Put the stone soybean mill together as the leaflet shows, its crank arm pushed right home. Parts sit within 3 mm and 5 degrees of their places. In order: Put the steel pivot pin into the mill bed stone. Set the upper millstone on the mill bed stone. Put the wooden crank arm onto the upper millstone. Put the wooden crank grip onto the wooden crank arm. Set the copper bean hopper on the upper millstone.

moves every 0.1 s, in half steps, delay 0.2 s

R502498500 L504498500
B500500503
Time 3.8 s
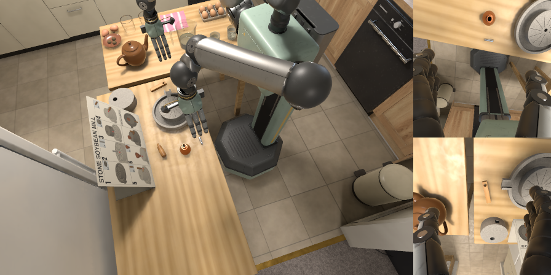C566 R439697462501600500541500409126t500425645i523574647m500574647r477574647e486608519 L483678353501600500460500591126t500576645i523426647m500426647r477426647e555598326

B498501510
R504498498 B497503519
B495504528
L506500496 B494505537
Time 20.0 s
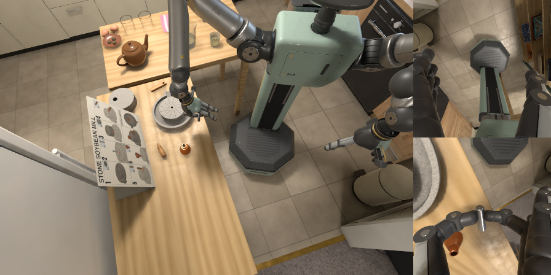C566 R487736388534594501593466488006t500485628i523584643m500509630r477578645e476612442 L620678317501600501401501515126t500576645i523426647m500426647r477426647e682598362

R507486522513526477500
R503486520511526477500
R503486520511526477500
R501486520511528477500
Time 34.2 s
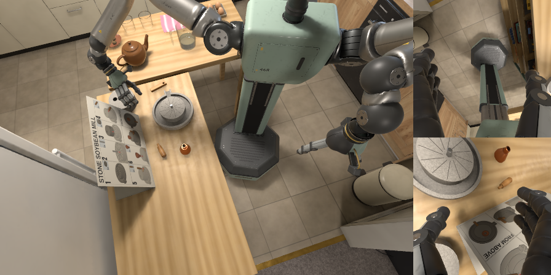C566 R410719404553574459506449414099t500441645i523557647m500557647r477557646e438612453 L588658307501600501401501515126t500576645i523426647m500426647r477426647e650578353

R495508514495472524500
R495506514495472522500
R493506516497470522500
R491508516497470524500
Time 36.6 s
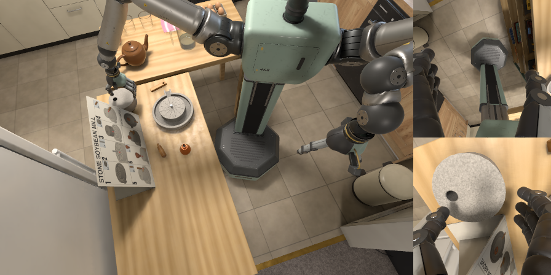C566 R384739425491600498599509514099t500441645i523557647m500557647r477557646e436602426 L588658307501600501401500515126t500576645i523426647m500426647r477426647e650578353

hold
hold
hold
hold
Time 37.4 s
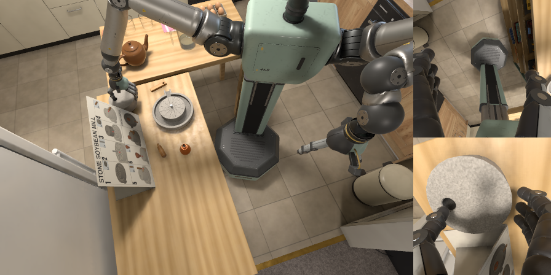C566 R384746425490599499598510515099t500441645i523557647m500557647r477557646e433608427 L588658307501600501401500515126t500576645i523426647m500426647r477426647e650578353

R502520502
R504516502
hold
R502500502
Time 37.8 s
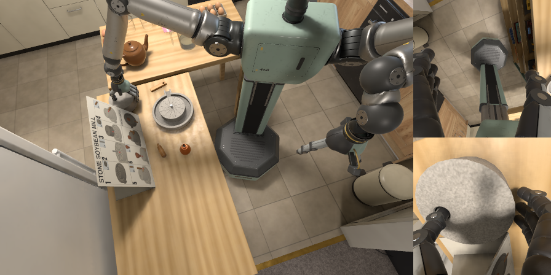C566 R384751425490599499598510515099t500441645i523557647m500557647r477557646e431612427 L588658307501600501401500515126t500576645i523426647m500426647r477426647e650578353

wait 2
Rt500503500i500498500m500498500r500497500
Rt500507500i500495500m500495500r500494500
Rt500506500i500495500m500495500
Rt500503500i500495500m500495500r500494500
Rt500497500i500495500m500495500r500494500
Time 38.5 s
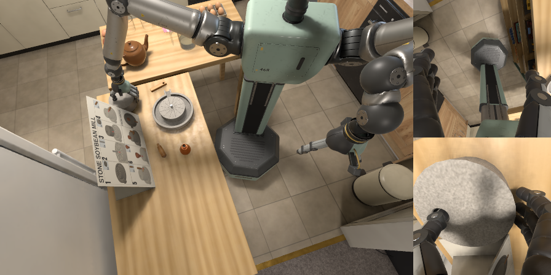C566 R384751425490599499598510515090t500445645i523553646m500553646r477552646e431612427 L588658307501600501401500515126t500576645i523426647m500426647r477426647e650578353

Ri500495500m500495500r500494500
Ri500495500m500495500r500494500
Ri500495500m500495500r500499500
Ri500495500m500495500
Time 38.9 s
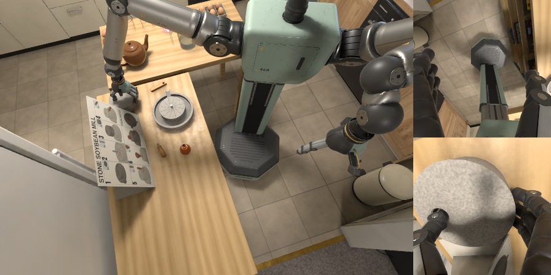C566 R384751425490599499598510515088t500442645i523548646m500548646r477547646e431612427 L588658307501600501401500515126t500576645i523426647m500426647r477426647e650578353

Ri500500501m500495500
Rm500495500
Rt500512500i500496500m500496500r500495500
Rt500527499i500487499m500489500r500488500
Rt500539495i500480498m500481498r500480499
Rt500541494i500478498m500478498r500478499
Rt500541493i500476497m500476497r500477498
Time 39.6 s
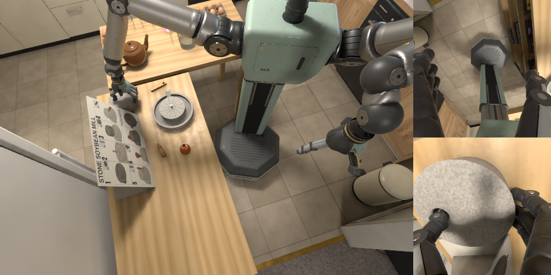C566 R384751425490600499598510515081t500446645i523547647m500545646r477547646e431612427 L588658307501600501401500515126t500576645i523426647m500426647r477426647e650578352

Rt500540493
hold
hold
R500494502500500498500
R498490500500500494500
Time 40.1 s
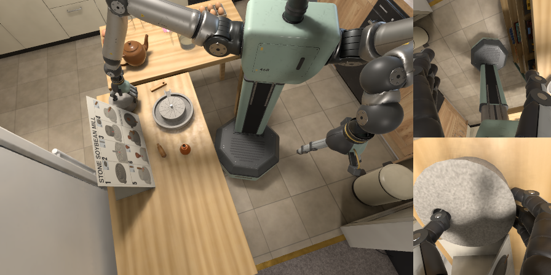C566 R384751425491600499598509515080t500447645i523547647m500545646r477547646e431612427 L588658307501600501401500515126t500576645i523426647m500426647r477426647e650578353

R494484500501500488500
R490478498503500482500
R486476499503500476500
R484476499505500474500
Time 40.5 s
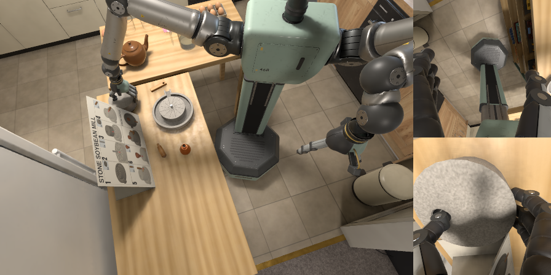C566 R383750425499600500599501515080t500447644i523547647m500545646r477547647e430613426 L588658307501600501401500515126t500576645i523426647m500426647r477426647e650578353

R482476499505498474500
R482476499505498472500
R480470499503500472500
R482458499503500474500
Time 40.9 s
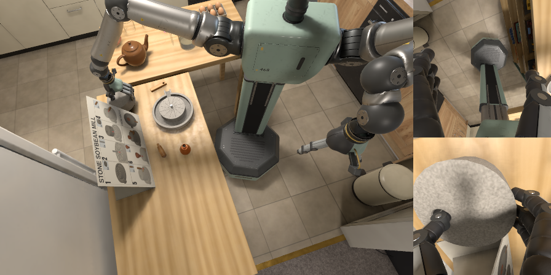C566 R380746425517599503597483515079t500448644i523547647m500545646r477547647e428619424 L588658307501600501401500515126t500576645i523426647m500426647r477426647e650578353

R488432499503500482500
R496402500502500492500t500541494i500478498m500479498r500478498
R500380500500500500500
R504394502
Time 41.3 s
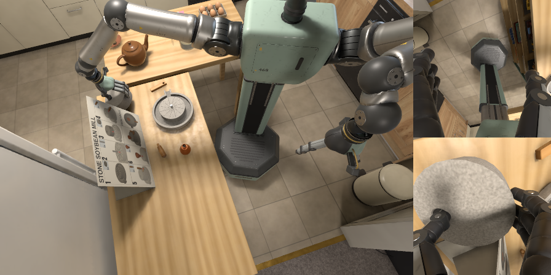C566 R377739424531595505594469514080t500446644i523547647m500544646r477546647e428619421 L586658307501600501401501515126t500576645i523426647m500426647r477426647e650578353

R504428502
R502458504
R498474502
hold
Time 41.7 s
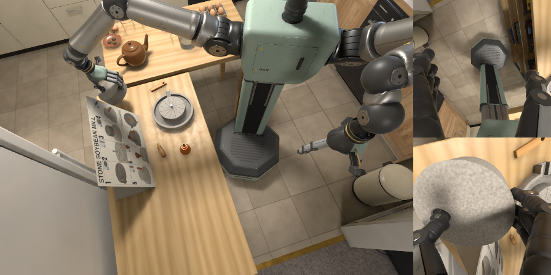C566 R378722424531595505594469514080t500446644i523546647m500544647r477546647e431610421 L588658307500600501401500515126t500576645i523426647m500426647r477426647e650578353

hold
hold
hold
hold
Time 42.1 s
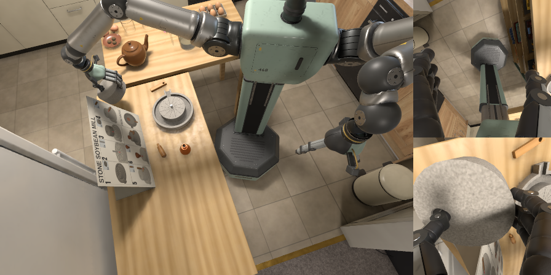C566 R377722424532595505594468514080t500446644i523546647m500544647r477546647e432610421 L587658307501600501401501515126t500576645i523426647m500426647r477426647e650578353

B501502498
B505509493
B511520485
B517530477
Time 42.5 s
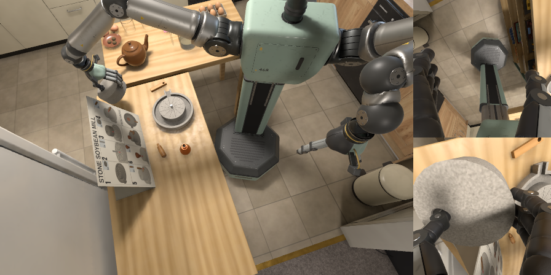C566 R378721425532595504594468514080t500446644i523546647m500544647r477546647e433610421 L587658307501600501401501515126t500576645i523426647m500426647r477426647e651578351

R514476495 B521538471
B525546466
B529552461
B531554459
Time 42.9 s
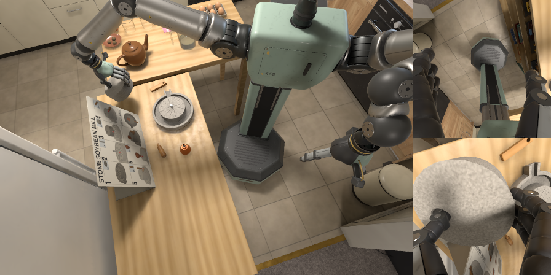C566 R391721429532595502595468507080t500446644i523546647m500544647r477546647e448609421 L591658296501600501403501523126t500576645i523426647m500426647r477426647e659578333

B531555458
R498488502500500504500 B531555457
B531554458
B528549463
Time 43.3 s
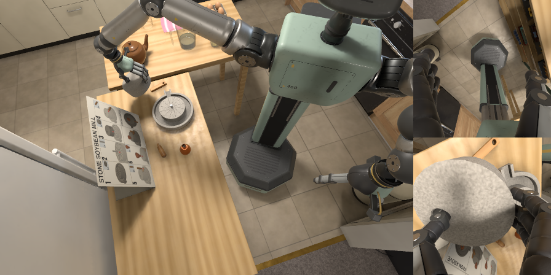C566 R417722435531595498595469493080t500446644i523546647m500544647r477546647e469610419 L596658274501600501407501537126t500576645i523426647m500426647r477426647e667578304

B524543468
B519535473
B515527479
B509517487
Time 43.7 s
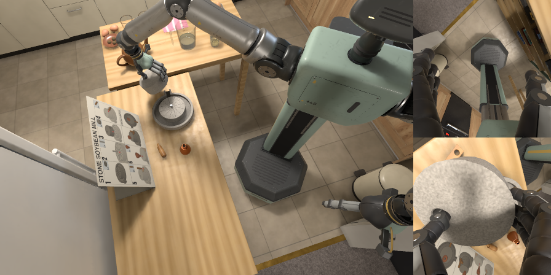C566 R435721436531595495594469484080t500446644i523546647m500544647r477546647e486610416 L598658259501600501411500545126t500576645i523426647m500426647r477426647e671578281

B503507495
hold
hold
hold
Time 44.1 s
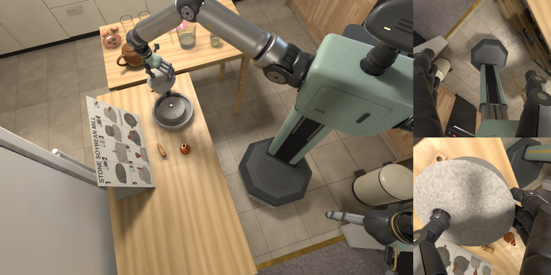C566 R440722437531595494593469481080t500446644i523546647m500544647r477546647e490610415 L597658255501600501412501548126t500576645i523426647m500426647r477426647e672578276

hold
hold
hold
hold
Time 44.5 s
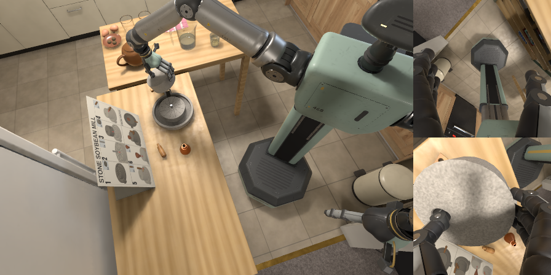C566 R440722437531595494593469481080t500446644i523546647m500544647r477546647e490610415 L597658255501600501412501548126t500576645i523426647m500426647r477426647e672578276

hold
hold
R506482494500504502500
R507480484500510504500
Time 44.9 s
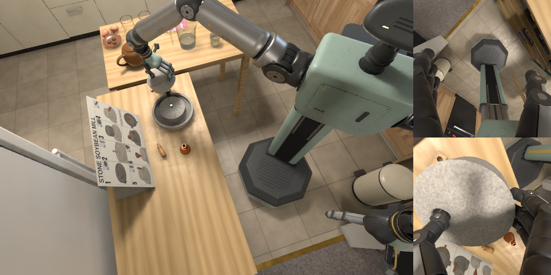C566 R440722437531595494593469481080t500446644i523546647m500544647r477546647e490610415 L598658255501600501412501548126t500576645i523426647m500426647r477426647e672578276

R507480474500518504500
R507480468500524502500
R508480462500530502500
R508480456500534504500
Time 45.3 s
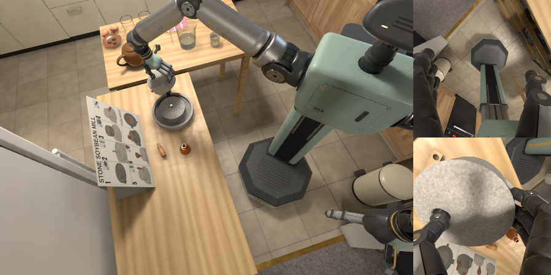C566 R441721433530595491591469472080t500446644i523546647m500544647r477546647e492608417 L598658255501600501412501548126t500576645i523426647m500426647r477426647e672578276

R508480452500536502500
R510480452500536502500
R510478456500536502500
R510478457500536502500
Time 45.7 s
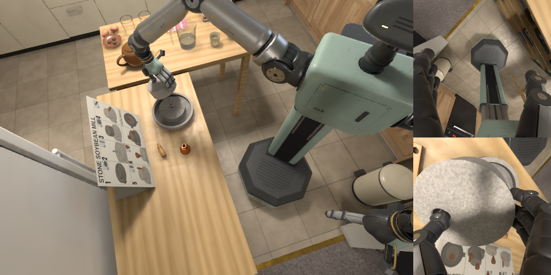C566 R442721422526595483580469449080t500446644i523546647m500544647r477546647e495605421 L598658255501600501412501548126t500576645i523426647m500426647r477426647e672578276

R510478461500538502500
R510480463500536502500
R511480469500536502500
R511480471500536502500
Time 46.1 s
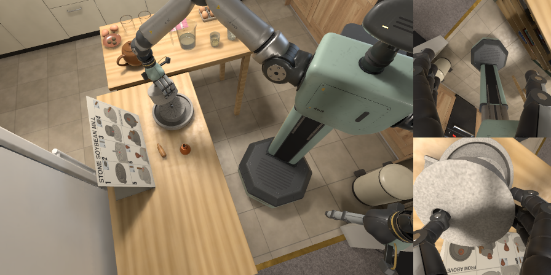C566 R443719412520595476560469426080t500446644i523546647m500544647r477546647e500604428 L598658255501600501412501548126t500576645i523426647m500426647r477426647e672578276

R511478475500536502500
R511478475500536502500
R513478479500536502500
R513480483500536502500
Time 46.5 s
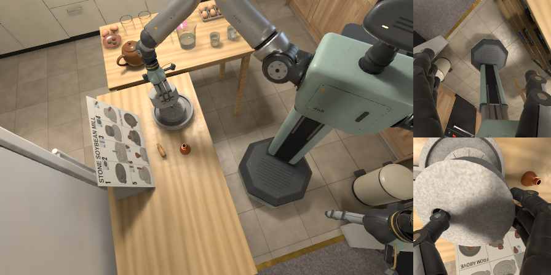C566 R445719406513595471540468414080t500446644i523546647m500544647r477546647e505605435 L598658255501600501412501548126t500576645i523426647m500426647r477426647e672578276

R513480487502536502500
R512478489502536502500
R512478491500536502500
R512480493500536500500
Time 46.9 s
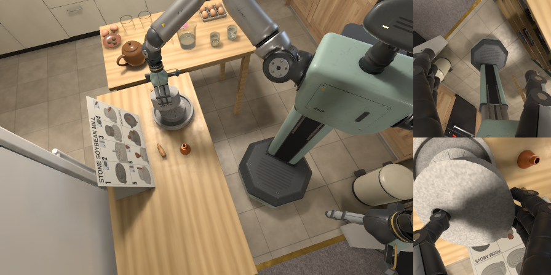C566 R446718402504595469514469406080t500446644i523546647m500544647r477546647e510605441 L598658255501600501412501548126t500576645i523426647m500426647r477426647e672578276

R510482496500536500500
R510482498502536502500e510502508
R510482500502536502500e510500506
R510482502500536502500e512502509
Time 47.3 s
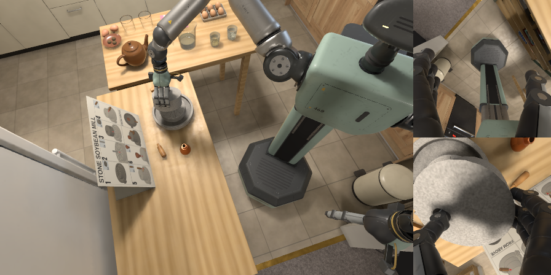C566 R447717401495595468487468406080t500446644i523546647m500544647r477546647e515606446 L598658255501600501412501548126t500576645i523426647m500426647r477426647e672578276

R508482506500536502500e512502509
R508484508500536500500e506504504
R508484510502538500500e508504506
R508484510502536500500e508502506
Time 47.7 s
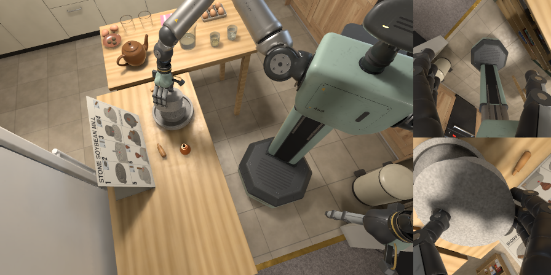C566 R448717401486595471462468413080t500446644i523546647m500544647r477546647e519607449 L598658255501600501412501548126t500576645i523426647m500426647r477426647e672578276

R507484512500536500500e506502504
R507486514502536500500e502502500
R507484512502536500500e502500500
R509484512500536500500
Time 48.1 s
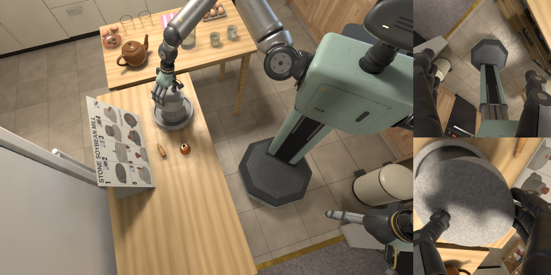C566 R448717403478595476439468428080t500446644i523546647m500544647r477546647e521608452 L598658255501600501412501548126t500576645i523426647m500426647r477426647e672578276

R509484512500536500500
R509486514502536498500
R505484512502536500500
R507490512502534500500
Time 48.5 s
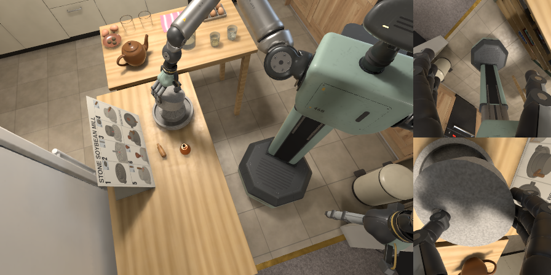C566 R448717405472595483421467448080t500446644i523546647m500544647r477546647e523608453 L598658255501600501412501548126t500576645i523426647m500426647r477426647e672578276

R506502508500528500500
R506516508500522498500
R506520504500512498500
R506514502
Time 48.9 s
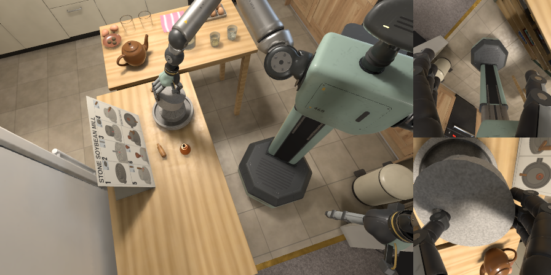C566 R447721408469594491410467470080t500446644i523546647m500544647r477546647e521610453 L598658255501600501412501548126t500576645i523426647m500426647r477426647e672578276

R506500502
hold
R508482502
hold
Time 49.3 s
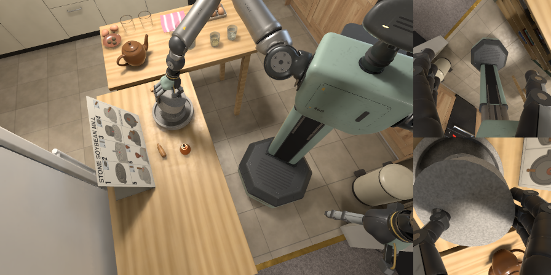C566 R447725408468594491410467471080t500446644i523546647m500544647r477546647e519612452 L597658255501600501412501548126t500576645i523426647m500426647r477426647e672578276

hold
hold
R506484500500502498500
hold
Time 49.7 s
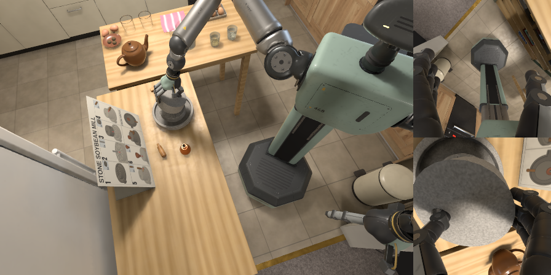C566 R447725408468594491410467471080t500446644i523546647m500544647r477546647e519612452 L598658255501600501412501548126t500576645i523426647m500426647r477426647e672578276

hold
hold
R506490500502500494500
R504498498503500488500
